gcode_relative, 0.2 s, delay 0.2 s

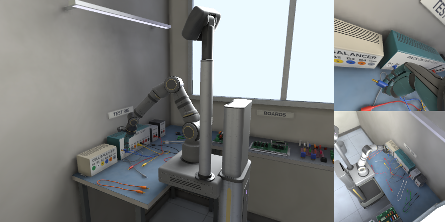R 488 56 109, -8 25 -96, 75 -62 -23, 6, tips 10 31 105, 20 48 106, 4 50 105. Base. Camera -371 994 625, 50 -84 -22, -86 -51 -2

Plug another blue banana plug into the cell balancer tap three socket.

G91 G1 X7.3 Y18.2 Z-9.7 A-1.7 B-1.3 C-10.4 S0.0
